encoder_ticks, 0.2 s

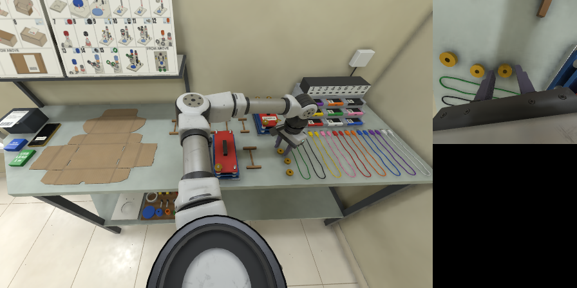R joints -16 94 96 98 87 84 -23, 680 -281 26, -1 1 -100, 85 52 0, 40. Torso joints 589. Base. Head 0 50. Camera 247 0 576, 64 0 -77, 0 -100 0
1867,3118,3144,3163,3033,3003,1784,40,589,0,0,2048,2050,2617

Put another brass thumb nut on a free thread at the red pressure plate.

1866,3111,3153,3164,3042,2995,1783,40,589,0,0,2048,2052,2617
